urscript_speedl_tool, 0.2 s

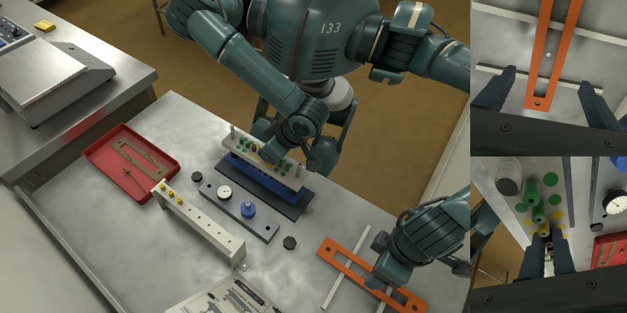R 50 576 422, -33 91 27, -63 0 -77, 11. L 272 628 151, -2 100 0, -63 -1 -77, 79. Base. Camera 730, -5 81 59, 100 6 0

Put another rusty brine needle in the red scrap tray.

speedl(in_tool([-0.032, 0.000, -0.068, 0.00, 0.00, 0.00]), a=5) # right
rq_move(254) # right
speedl(in_tool([0.000, 0.000, 0.000, 0.00, 0.00, 0.00]), a=5) # left
rq_move(72) # left
set_base([0.000, 0.000, 0.00])
